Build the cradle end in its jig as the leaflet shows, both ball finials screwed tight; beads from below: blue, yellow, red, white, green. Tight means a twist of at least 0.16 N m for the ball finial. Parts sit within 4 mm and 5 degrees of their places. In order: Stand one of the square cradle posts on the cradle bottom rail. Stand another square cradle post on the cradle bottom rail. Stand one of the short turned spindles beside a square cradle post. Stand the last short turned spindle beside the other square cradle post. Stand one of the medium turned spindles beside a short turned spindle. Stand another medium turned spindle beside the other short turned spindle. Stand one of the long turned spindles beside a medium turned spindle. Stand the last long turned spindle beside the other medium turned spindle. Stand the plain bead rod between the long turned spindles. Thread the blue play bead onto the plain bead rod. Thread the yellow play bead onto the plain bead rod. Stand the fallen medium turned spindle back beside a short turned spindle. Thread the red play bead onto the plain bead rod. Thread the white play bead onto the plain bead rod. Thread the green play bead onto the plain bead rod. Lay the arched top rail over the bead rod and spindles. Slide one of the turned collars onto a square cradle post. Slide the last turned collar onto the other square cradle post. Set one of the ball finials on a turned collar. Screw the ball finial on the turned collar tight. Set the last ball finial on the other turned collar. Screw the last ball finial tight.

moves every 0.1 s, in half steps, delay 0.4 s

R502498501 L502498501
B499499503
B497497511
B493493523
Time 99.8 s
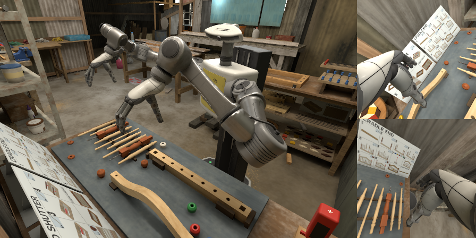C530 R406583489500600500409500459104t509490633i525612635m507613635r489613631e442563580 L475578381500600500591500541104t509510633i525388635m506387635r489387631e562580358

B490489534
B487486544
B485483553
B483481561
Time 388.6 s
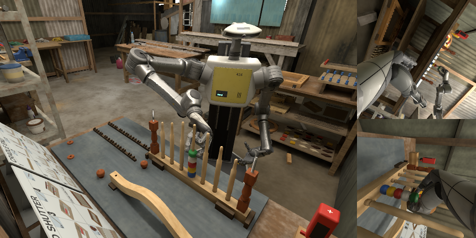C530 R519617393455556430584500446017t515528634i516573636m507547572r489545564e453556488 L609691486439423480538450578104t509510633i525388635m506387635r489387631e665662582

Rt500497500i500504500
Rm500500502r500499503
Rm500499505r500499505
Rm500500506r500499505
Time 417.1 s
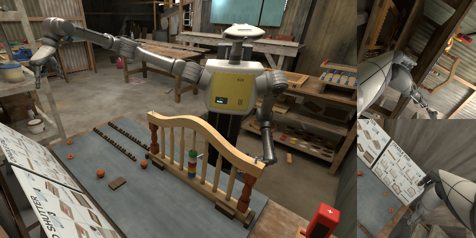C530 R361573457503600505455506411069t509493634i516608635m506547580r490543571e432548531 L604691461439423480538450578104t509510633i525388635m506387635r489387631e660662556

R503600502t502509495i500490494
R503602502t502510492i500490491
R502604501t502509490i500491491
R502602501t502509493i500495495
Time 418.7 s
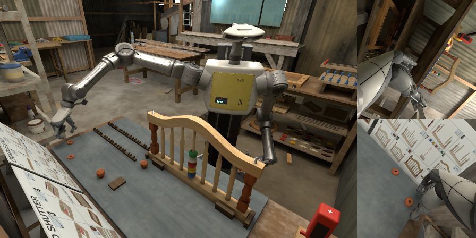C530 R361645456503600505455506411021t515524622i518574622m507547579r489543570e429556528 L604691461439423480538450578104t509510633i525388635m506387635r489387631e661662556

R503504502
R503512502500498500500
R501522503
R501530503
R502532504
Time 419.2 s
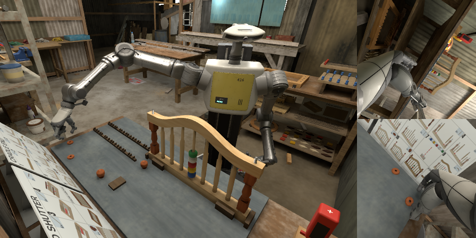C530 R361645456503600505455506411024t515523622i517579623m506547580r490543572e429556528 L604691461439423480538450578104t509510633i525388635m506387635r489387631e660662556

R502530501
R502522501
R503514502
R503506502
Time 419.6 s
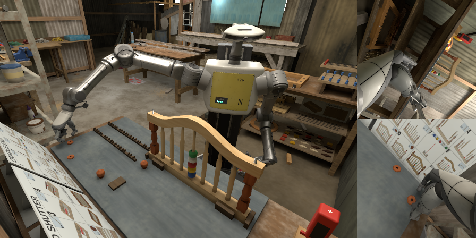C530 R361652457503600505456506410024t515523622i517578623m506547580r490543572e428558524 L604691461439423480538450578104t509510633i525388635m506387635r489387631e660662556

hold
hold
Rt500502500i500499501
Rt501505500i501496501
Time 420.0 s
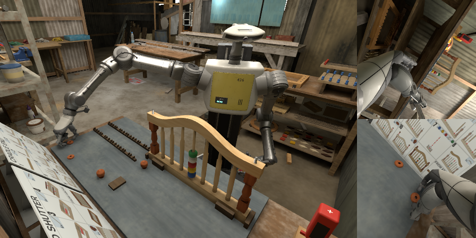C530 R361656457503600505456506410024t515523622i517578623m506547580r490543572e428559522 L604691461439423480538450578104t509510633i525388635m506387635r489387631e660662556

hold
R503500502t501505500i501495500
Rt501504500i501495500
Rt501504500i500495500
Rt501504500i500495500
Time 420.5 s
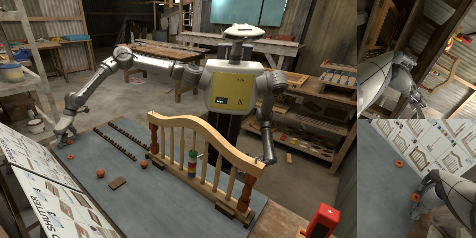C530 R361656456503600505456505410021t516526622i517577624m506547580r490543572e428559522 L604691461439423480538450578104t509510633i525388635m506387635r489387631e660662556

Rt500501500i500499500
Rt500503499i501496499m500500497r500501498
Rt500503499r500500497
Rt500504499i500495499m500500496r500500497
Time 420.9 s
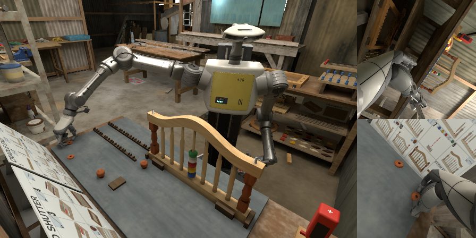C530 R361656456503600505456505410015t516530622i518574624m506547580r490543572e428559522 L604691461439423480538450578104t509510633i525388635m506387635r489387631e660662556

R503498502t500503499m500500497r500500497
R503496502t500503499m500500497r500500497
R503490502i501496499m501500497r500500497
R503482502t500503500m501500497r500501497
R504472500
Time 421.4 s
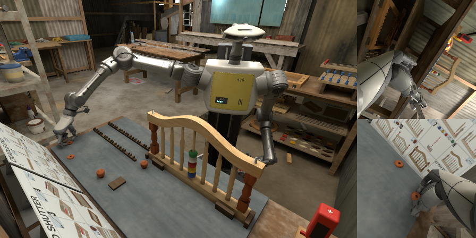C530 R361656456503600505456505410013t516531622i517573623m506547576r490544568e428559522 L604691461439423480538450578104t509510633i525388635m506387635r489387631e660662556

R510460499500496500500t500504499
R528450494500488500500
R546442484502480501500
R563434478503470499500
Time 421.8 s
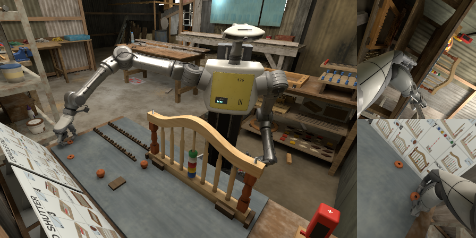C530 R361654457503600505456506410013t516531622i518572623m507547573r490544564e428558524 L604691461439423480538450578104t509510633i525388635m506387635r489387631e660662556

R575430474503464499500
R581432473503462499500
R584432475501462498500
R586432476502462497500
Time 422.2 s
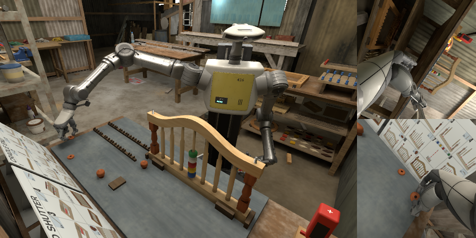C530 R368643454502600506467507406012t516531622i518572623m507547572r490545564e430555532 L604691461439423480538450578104t509510633i525388635m506387635r489387631e660662556

R587434479504462498500
R590434481504462498500
R591434484504462498500
R589434485503462499500
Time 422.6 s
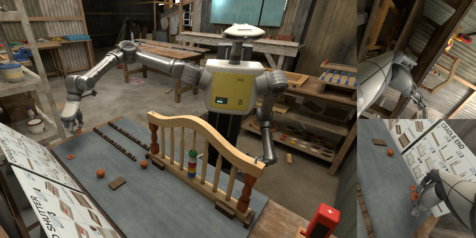C530 R385629448499600508494508401012t516531622i518572623m507547572r490545564e431554539 L604691461439423480538450578104t509510633i525388635m506387635r489387631e660662556

R591434484501460498500
R592434482502460497500
R592436482504462498500
R592436482504462498500
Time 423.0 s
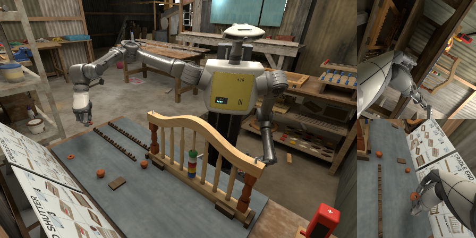C530 R403615444496599510522511403012t516531622i518572623m507547572r490545564e432553542 L604691461439423480538450578104t509510633i525388635m506387635r489387631e660662556

R591434484504462498500
R591434484504462498500
R591436484504462498500
R591440484504460498500
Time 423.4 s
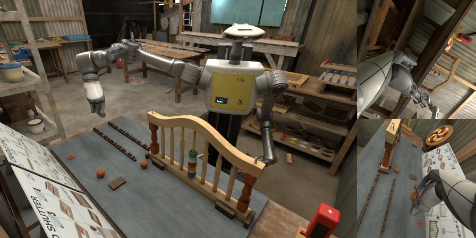C530 R422601440493599510549512414012t516531622i518572623m507547572r490545564e432551538 L604691461439423480538450578104t509510633i525388635m506387635r489387631e660662556

R591448484504460498500e506470449
R589464482504462498500
R584478482504462498500
R580498482504462498500
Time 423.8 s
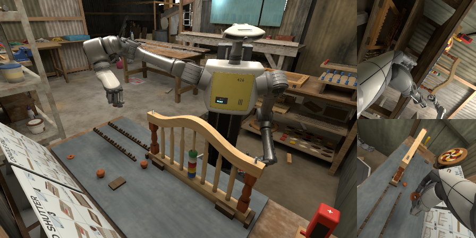C530 R441587437490599510571514432012t516531622i518572623m507547572r490545564e432547530 L604691461439423480538450578104t509510633i525388635m506387635r489387631e660662556

R575514481504462498500
R572520484503466499500
R566522485501470498500
R557516488501480498500e511488464
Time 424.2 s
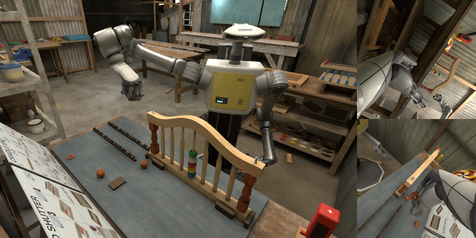C530 R459581432487599509588515456012t516531622i518572623m507547572r490545564e434542519 L604691461439423480538450578104t509510633i525388635m506387635r489387631e660662556

R543510492501490498500e509488475
R529504495
R518502497
hold
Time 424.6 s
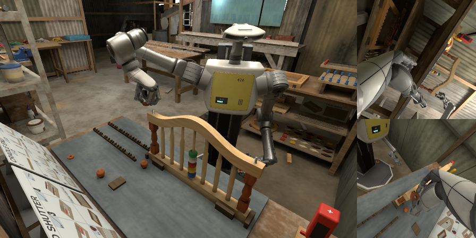C530 R474586428486599508596516479012t516531622i518572623m507547572r490545564e436539508 L604691461439423480538450578104t509510633i525388635m506387635r489387631e660662557

R503498502
hold
hold
hold
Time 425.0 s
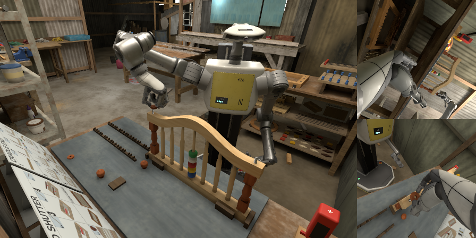C530 R479587427486599508597515482012t516531622i518572623m507547572r490545564e436538506 L604691461439423480538450578104t509510633i525388635m506387635r489387631e660662556

R501498503
R498500503499500502500
R496500507501500503500
R496500507501500503500
R497502505501500503500
R500506504501500503500
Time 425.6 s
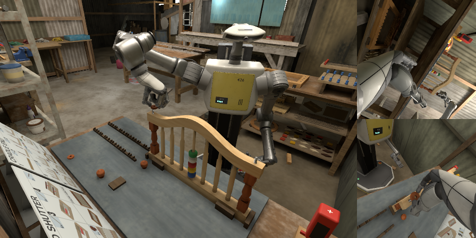C530 R479587427486599508597515481012t516531622i518572623m507547572r490545564e436538507 L604691461439423480538450578104t509510633i525388635m506387635r489387631e660662556

R501508503
R501508503
R502508501
R502508501
